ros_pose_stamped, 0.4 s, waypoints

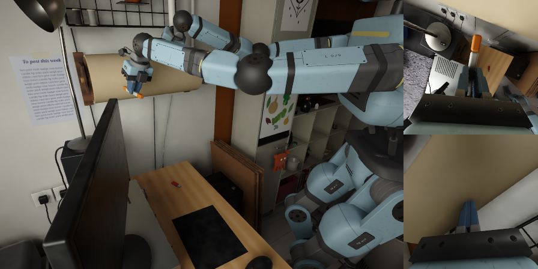R 870 -97 599, 59 -39 -70, 79 43 43, 0. L 910 151 486, 42 -9 -91, -54 -82 -17, 13. Camera 461 885 694, 21 -87 -43, -97 -24 1
right_pose: {position: {x: 0.8704, y: -0.0973, z: 0.5987}, orientation: {x: 0.534, y: 0.753, z: 0.014, w: 0.384}}
right_gripper: {position: 0.0000}
left_pose: {position: {x: 0.9101, y: 0.1512, z: 0.4857}, orientation: {x: -0.930, y: 0.296, z: -0.217, w: 0.021}}
left_gripper: {position: 0.0126}

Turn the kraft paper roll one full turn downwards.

right_pose: {position: {x: 0.8417, y: -0.0686, z: 0.5446}, orientation: {x: 0.492, y: 0.717, z: -0.010, w: 0.493}}
left_pose: {position: {x: 0.9116, y: 0.1504, z: 0.4844}, orientation: {x: -0.930, y: 0.296, z: -0.216, w: 0.021}}
left_gripper: {position: 0.0000}
